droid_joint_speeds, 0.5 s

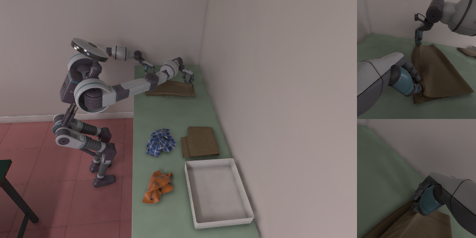R joints 113 -14 -81 28 40 -73 59, 1004 163 36, -3 -13 -99, 97 -24 0, 10, tips 21 43 153, 30 73 155, 6 73 154. L joints 71 75 -50 94 129 -48 -10, 688 383 36, -21 -68 -70, -96 29 1, 11, tips 21 -42 154, 30 -74 155, 6 -74 154. Torso joints 348. Base. Camera 30 -1538 1371, 34 64 -69, 91 -42 6

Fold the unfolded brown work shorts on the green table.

[0.00, 0.00, 0.00, 0.00, 0.00, 0.00, 0.00, 0.84, 0.000, -0.005, 0.000, 0.000, 0.006, 0.000, 0.000, 0.005, 0.000, 0.00, 0.00, 0.00, 0.00, 0.00, 0.00, 0.00, 0.85, 0.000, 0.007, 0.000, 0.000, -0.007, 0.000, 0.000, -0.006, -0.001, 0.000, 0.000, 0.000, 0.000]
